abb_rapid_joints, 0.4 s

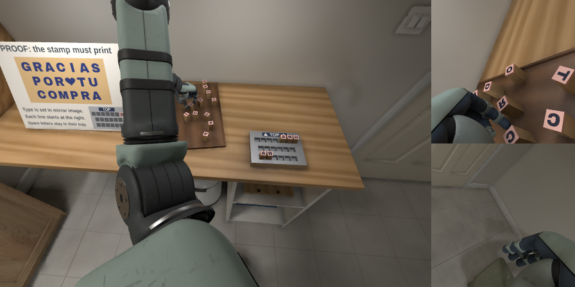R joints 170 65 38 136 82 1 -11, 398 -339 203, 0 0 -100, 94 -35 0, 81, tips 13 -10 103, 18 89 104, 3 90 105, -11 90 102. L joints 150 43 -68 102 -43 -1 -42, 311 606 44, 0 0 -100, -95 -30 0, 15, tips 12 -20 104, 12 -58 105, 6 -36 63, -8 -33 55. Torso joints 717. Base. Head 58 54. Camera 91 63 580, 31 49 -81, 85 -53 0
T_ROB_R: MoveAbsJ [169.7,65.3,38.3,135.7,81.7,0.9,-10.6], vmax, fine, tool0;
T_ROB_R: g_MoveTo 80.6;
T_ROB_R: Set_thumb [12.5,-10.3,103.3];
T_ROB_R: Set_index [17.7,89.0,104.3];
T_ROB_R: Set_middle [3.3,89.6,105.3];
T_ROB_R: Set_ring [-10.5,89.9,102.2];
T_ROB_L: MoveAbsJ [149.7,43.3,-68.4,101.9,-43.4,-0.8,-41.6], vmax, fine, tool0;
T_ROB_L: g_MoveTo 14.6;
T_ROB_L: Set_thumb [12.3,-20.2,104.3];
T_ROB_L: Set_index [12.4,-58.4,105.0];
T_ROB_L: Set_middle [5.6,-36.5,62.7];
T_ROB_L: Set_ring [-8.0,-33.4,55.3];
Set_torso [716.6];
Set_base [0.0,0.0,0.0];
Set_head [58.0,54.4];

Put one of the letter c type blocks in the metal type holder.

T_ROB_L: MoveAbsJ [149.3,43.8,-68.0,101.9,-43.2,-0.3,-41.9], vmax, fine, tool0;
T_ROB_L: Set_thumb [12.5,-20.5,104.4];
T_ROB_L: Set_index [12.1,-57.8,105.3];
T_ROB_L: Set_middle [5.6,-36.3,62.0];
T_ROB_L: Set_ring [-8.1,-33.5,54.8];
Set_base [0.1,0.1,0.0];
Set_head [57.9,54.4];
